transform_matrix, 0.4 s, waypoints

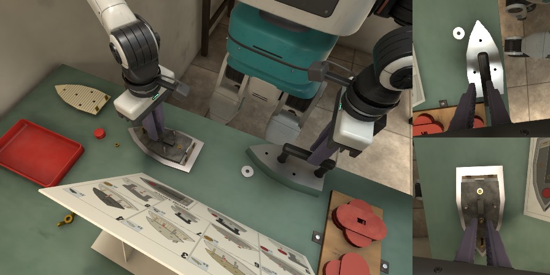R 438 -144 57, 0 0 -100, 100 -5 0, 15. L 327 211 121, 0 0 -100, -99 -14 0, 21. Base. Camera 666 118 580, -46 -24 -86, -52 85 4
right matrix: 0.055 0.999 -0.003 0.438 0.999 -0.055 -0.001 -0.144 -0.001 -0.003 -1.000 0.057; gripper: 0.015
left matrix: 0.136 -0.991 -0.001 0.327 -0.991 -0.136 -0.001 0.211 0.001 0.001 -1.000 0.121; gripper: 0.021
base: 0.000 0.000 0.000

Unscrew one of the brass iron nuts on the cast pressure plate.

right matrix: 0.286 0.958 0.003 0.437 0.958 -0.286 0.001 -0.145 0.002 0.003 -1.000 0.054
